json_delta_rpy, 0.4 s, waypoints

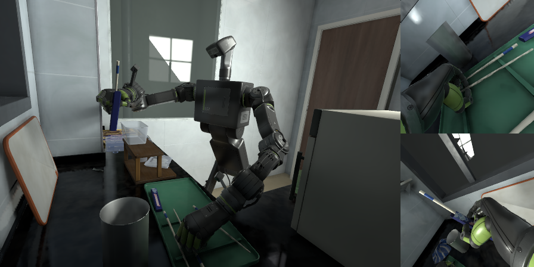R 663 -26 1140, 39 87 -30, 92 -39 6, 8, tips 17 31 106, 18 63 108, 6 45 62, -11 42 56, -22 41 51. L 673 305 806, 17 -11 -98, -85 49 -20, 0, tips 18 -36 107, 19 -55 108, 7 -43 74, -10 -40 66, -22 -39 59. Base. Camera 1029 553 1214, -80 -55 -23, -58 81 7

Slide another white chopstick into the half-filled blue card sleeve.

{"right": {"rotation": {"roll": 0.0, "pitch": -0.1, "yaw": 0.0}, "grip": 0.00, "thumb": {"thumb_x": -0.4, "thumb_y": 5.5, "thumb_z": -3.4}, "index": {"index_x": 1.2, "index_y": -7.5, "index_z": -3.6}, "middle": {"middle_x": 0.0, "middle_y": -0.5, "middle_z": 0.3}, "ring": {"ring_x": 0.3, "ring_y": -0.1, "ring_z": 0.0}, "little": {"little_x": 0.4, "little_y": 0.0, "little_z": 0.0}}, "left": {"thumb": {"thumb_x": 1.0, "thumb_y": -5.4, "thumb_z": -3.2}, "index": {"index_x": 1.0, "index_y": 6.5, "index_z": -3.3}, "middle": {"middle_x": 0.0, "middle_y": 0.0, "middle_z": -3.0}, "ring": {"ring_x": 0.0, "ring_y": 0.0, "ring_z": -3.0}, "little": {"little_x": 1.0, "little_y": -1.0, "little_z": -3.0}}, "base": {"forward": 0.0, "left": 0.2, "turn_left": 0.0}}
